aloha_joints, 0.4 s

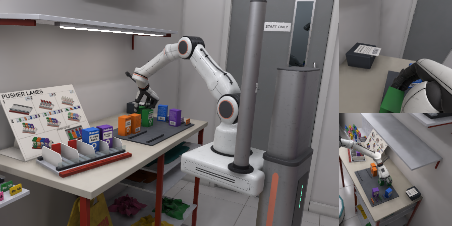R joints 11 45 75 -65 51 108, 826 -256 95, 40 0 -91, -2 -100 0, 54, tips 22 28 176, 34 104 178, 9 104 178, -14 57 91, -30 56 81. Torso joints 541. Base. Camera -509 1142 513, 61 -76 -22, -78 -63 5
[0.187, 0.784, 1.300, -1.127, 0.883, 1.890, 0.40, 0.022, 0.028, 0.176, 0.034, 0.104, 0.178, 0.009, 0.104, 0.178, -0.014, 0.057, 0.091, -0.030, 0.056, 0.081, 0.541, 0.000, 0.000, 0.000]

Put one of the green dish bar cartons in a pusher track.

[0.186, 0.742, 1.288, -1.098, 0.924, 1.821, 0.28, 0.022, 0.038, 0.175, 0.033, 0.098, 0.178, 0.009, 0.098, 0.177, -0.014, 0.058, 0.084, -0.030, 0.058, 0.076, 0.541, 0.000, 0.000, 0.000]
